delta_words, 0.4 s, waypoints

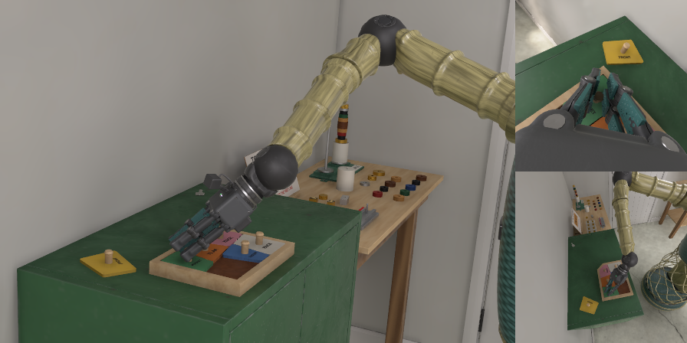R -108 553 1453, -72 68 -14, -19 0 98, 15. Base. Camera 1512, 2 26 96, 100 -6 0

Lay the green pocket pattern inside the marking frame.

R left 1 down 1 tipaway 0 open 24 B500500500
